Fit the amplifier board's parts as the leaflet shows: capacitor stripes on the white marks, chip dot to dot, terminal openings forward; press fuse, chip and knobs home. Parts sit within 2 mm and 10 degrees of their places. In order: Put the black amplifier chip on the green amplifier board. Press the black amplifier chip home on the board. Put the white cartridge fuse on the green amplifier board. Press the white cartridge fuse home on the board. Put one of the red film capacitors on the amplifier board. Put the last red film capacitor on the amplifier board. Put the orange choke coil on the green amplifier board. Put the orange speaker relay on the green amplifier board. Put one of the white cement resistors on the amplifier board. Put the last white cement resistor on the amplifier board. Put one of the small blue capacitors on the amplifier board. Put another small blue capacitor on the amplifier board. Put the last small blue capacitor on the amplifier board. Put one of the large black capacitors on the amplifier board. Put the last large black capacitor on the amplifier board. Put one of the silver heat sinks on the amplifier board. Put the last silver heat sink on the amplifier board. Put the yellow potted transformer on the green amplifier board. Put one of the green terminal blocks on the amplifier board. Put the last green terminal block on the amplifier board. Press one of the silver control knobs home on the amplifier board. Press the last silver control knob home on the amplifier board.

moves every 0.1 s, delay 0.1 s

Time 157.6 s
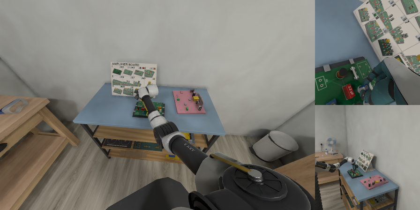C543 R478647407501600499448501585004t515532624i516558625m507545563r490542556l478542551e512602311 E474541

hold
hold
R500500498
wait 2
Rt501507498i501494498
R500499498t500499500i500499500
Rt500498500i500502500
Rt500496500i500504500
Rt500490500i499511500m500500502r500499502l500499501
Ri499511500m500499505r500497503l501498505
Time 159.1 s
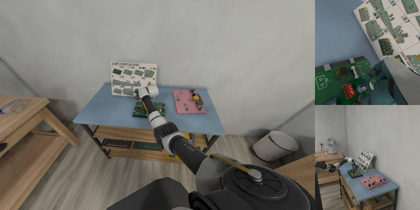C543 R478647406501600499448502585020t515522624i515571625m507543569r490540561l478540555e513603310 E474541

Rr500500502
Rm500500502r500500502
R501492498r500500502
R503482498500501500500r500500502
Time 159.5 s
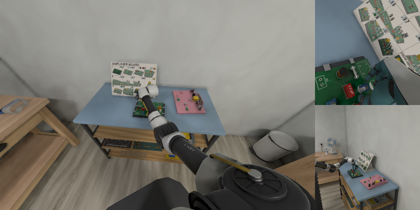C543 R478647406501600499448502585020t515522624i515572625m506543574r490540564l479539559e513603310 E474541

R515474498500503500500
R532473498500507500500
R550478497500511500500
R560485496500514500500
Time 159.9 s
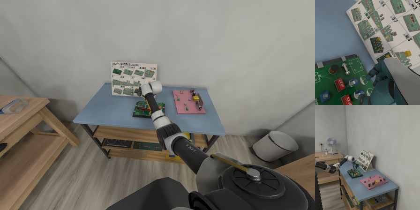C543 R486638406501600499453501588020t515522624i515572625m506543574r490540566l479539559e516604310 E474541

R567491496500516500500
R571495496500517500500
R574497496500518500500
R574498496500518500500
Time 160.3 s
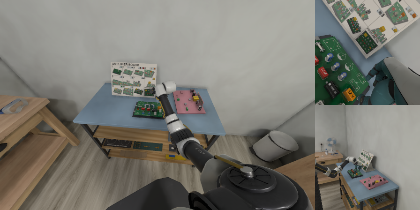C543 R513635405501600499474501596020t515522624i515572625m506543574r490540566l479539559e532611308 E474541

R574499495500518500500
R575498496500518499500
R574498496500517499500
R575497496501517500500
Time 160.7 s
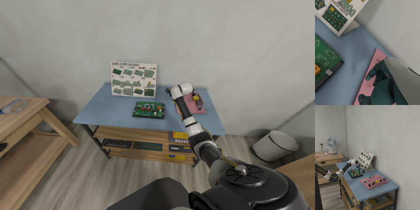C543 R542636404500600499498501600020t515522624i515572625m506543574r490540566l479539559e553614306 E474541

R573498495501517500500
R572498496500517500500
R567500496500516499500
R562500496500515499500
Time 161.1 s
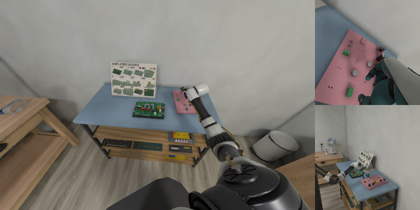C543 R570636403500600499520501598020t515522624i515572625m506543574r490540566l479539559e573609302 E474541

R551503496500511499500
R536506497501506500500
R520507498
hold
